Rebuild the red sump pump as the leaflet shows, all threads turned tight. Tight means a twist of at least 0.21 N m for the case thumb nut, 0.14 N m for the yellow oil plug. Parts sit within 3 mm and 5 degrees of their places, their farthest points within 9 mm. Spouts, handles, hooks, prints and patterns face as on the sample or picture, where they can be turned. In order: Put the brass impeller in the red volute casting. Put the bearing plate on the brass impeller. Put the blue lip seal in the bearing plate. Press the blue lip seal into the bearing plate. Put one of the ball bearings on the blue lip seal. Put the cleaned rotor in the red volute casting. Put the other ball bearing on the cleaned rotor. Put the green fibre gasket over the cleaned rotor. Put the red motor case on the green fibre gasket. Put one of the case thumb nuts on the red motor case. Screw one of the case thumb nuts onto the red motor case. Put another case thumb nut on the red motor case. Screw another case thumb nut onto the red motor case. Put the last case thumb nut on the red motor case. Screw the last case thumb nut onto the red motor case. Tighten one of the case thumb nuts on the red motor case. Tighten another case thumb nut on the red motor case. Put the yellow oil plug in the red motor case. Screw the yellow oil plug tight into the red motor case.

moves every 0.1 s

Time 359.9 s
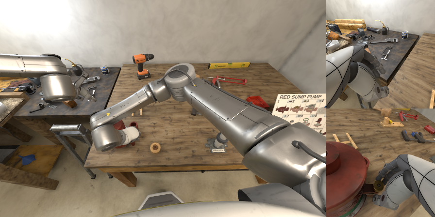C549 R458648324475596511577513563032t515528634i527578636m507575636r489543571e520562332 L411606361524591535582500442031t515473634i525425635m507426635r489456571e366516279

R510500489i499496500
R514500501i499494500m500499500
R517499513i499493499m500502501
R508499514i499498500
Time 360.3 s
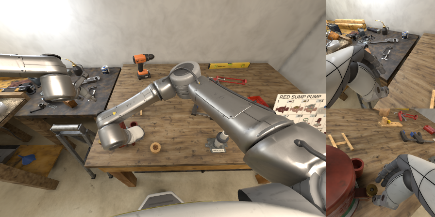C549 R463649326475596511577513563031t514526635i526573635m506573635r489543571e525562334 L411606362524590535582501443031t515473634i525425635m507426635r489456571e366516280

R496500509i500501500
R492499508
R492499509t501505499
R495499511t501508499
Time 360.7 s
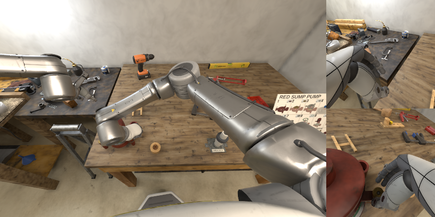C549 R460649330475596510576513563036t514522635i526574636m506574635r489543571e524561334 L411606362524591535582500443031t515473634i525425635m507426635r489456571e366516280

R497499511t502509498
R492499500t502510498
R486500487t502510498
R492499483
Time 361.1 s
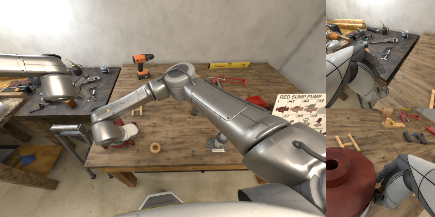C549 R455649328475596511577513563028t515531633i526574636m507577636r489543571e520562332 L411606362524591535582500442031t515473634i525425635m507426635r489456571e366516279

R502499486t500498501
R508500487t499496501
R509499488m500493498
R509499488m500493498
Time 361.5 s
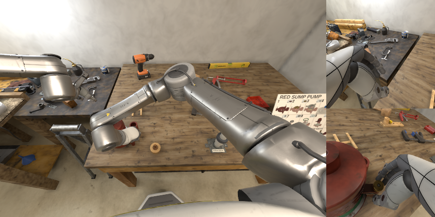C549 R458649324475596511577513563032t515528634i527578636m507575635r489543571e520562332 L411606361524591535582500442031t515473634i525425635m507426635r489456571e366516279

R509500488i499496499m500494498
R510500494i498494499m500499500
R509500502i498492498m500501500
R501500509m500502501
